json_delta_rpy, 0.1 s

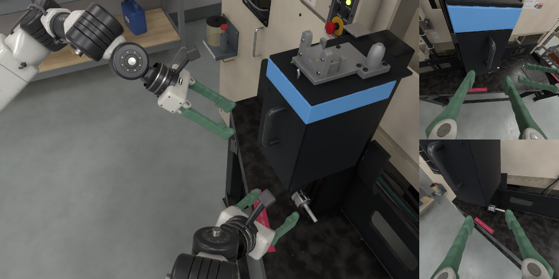R 720 -223 1348, 73 42 -53, 50 -87 -1, 80. L 698 -23 1444, 72 -37 -59, -45 -89 0, 70. Camera 434 -558 2048, 25 61 -75, 92 -38 0

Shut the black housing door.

{"right": {"position": {"x": 0.0, "y": 0.2, "z": 0.0}}, "left": {"position": {"x": -3.5, "y": 2.4, "z": 0.7}}}
